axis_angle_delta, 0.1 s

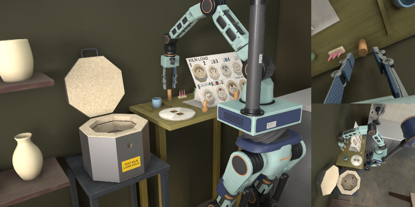R 601 132 1017, 15 -1 -99, 5 100 0, 49. Base. Camera -823 891 1370, 87 -40 -28, -43 -90 -5

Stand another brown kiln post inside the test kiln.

position: -0.1 0.0 -1.8; rotation: -0.25 0.97 0.00 0.5
base: 0.0 0.0 0.0
